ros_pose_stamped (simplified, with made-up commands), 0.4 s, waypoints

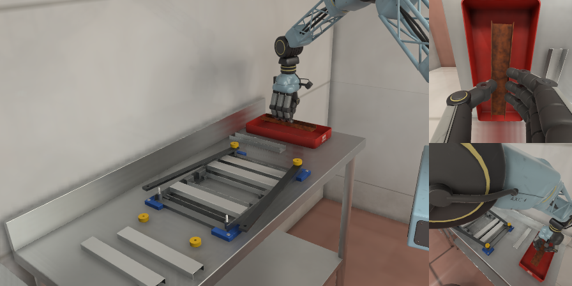R 681 -520 84, 0 0 -100, 24 97 0, 16, tips 0 -19 176, 30 20 178, 0 20 178, -30 20 178. Camera 169 1003 665, 45 -80 -40, -88 -47 -5
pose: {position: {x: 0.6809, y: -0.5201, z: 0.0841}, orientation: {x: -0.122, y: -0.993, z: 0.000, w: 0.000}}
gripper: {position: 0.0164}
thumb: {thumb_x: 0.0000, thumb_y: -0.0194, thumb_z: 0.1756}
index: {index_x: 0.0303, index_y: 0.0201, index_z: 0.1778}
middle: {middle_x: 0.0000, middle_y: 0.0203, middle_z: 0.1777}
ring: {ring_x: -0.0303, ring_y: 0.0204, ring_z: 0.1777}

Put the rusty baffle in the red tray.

pose: {position: {x: 0.6810, y: -0.5175, z: 0.0475}, orientation: {x: -0.100, y: -0.995, z: 0.000, w: 0.001}}
gripper: {position: 0.0014}
thumb: {thumb_x: 0.0000, thumb_y: -0.0014, thumb_z: 0.1677}
index: {index_x: 0.0303, index_y: 0.0105, index_z: 0.1746}
middle: {middle_x: 0.0000, middle_y: 0.0107, middle_z: 0.1745}
ring: {ring_x: -0.0303, ring_y: 0.0112, ring_z: 0.1747}
